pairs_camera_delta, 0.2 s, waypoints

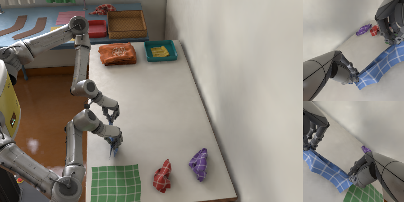R -185 206 1502, -2 74 68, 98 -13 17, 0, tips 18 46 133, 26 57 135, 6 56 135, -11 52 132. L -211 96 1635, -1 74 68, -100 3 -5, 0, tips 17 -41 136, 27 -53 135, 8 -55 136, -11 -51 132. Base. Camera 1288, 2 -74 -68

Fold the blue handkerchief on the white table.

R: position x=+39 y=+23 z=+21 thumb thumb_x=+1 thumb_y=+16 thumb_z=-7 index index_x=-3 index_y=-11 index_z=-5 middle middle_x=+0 middle_y=-6 middle_z=-3 ring ring_x=+0 ring_y=+0 ring_z=+0 | L: position x=+39 y=+23 z=+21 rotation rx=+0.1 ry=-0.9 rz=-0.3 thumb thumb_x=+4 thumb_y=-31 thumb_z=-12 index index_x=-6 index_y=+13 index_z=-6 middle middle_x=-3 middle_y=+9 middle_z=-4 ring ring_x=+0 ring_y=+0 ring_z=+0 | base forward=+0 left=+0 turn_left=+0.0
